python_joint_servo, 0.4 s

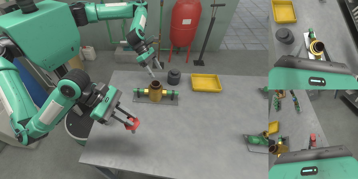R joints 56 19 -30 96 -150 86 20, 768 -138 269, 73 22 -64, 29 -96 0, 17. L joints 83 49 -86 112 -130 70 75, 671 205 175, 64 -6 -76, 5 -99 12, 76. Torso joints 657. Base. Camera 937 -292 673, -44 50 -75, 81 58 -9
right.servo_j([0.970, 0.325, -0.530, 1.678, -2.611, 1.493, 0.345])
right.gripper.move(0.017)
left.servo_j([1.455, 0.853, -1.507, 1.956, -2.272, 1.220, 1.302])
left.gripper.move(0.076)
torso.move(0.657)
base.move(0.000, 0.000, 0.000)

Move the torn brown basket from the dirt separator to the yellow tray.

right.servo_j([0.966, 0.357, -0.510, 1.672, -2.611, 1.483, 0.344])
right.gripper.move(0.009)
left.servo_j([1.466, 0.817, -1.564, 2.032, -2.429, 1.223, 1.281])
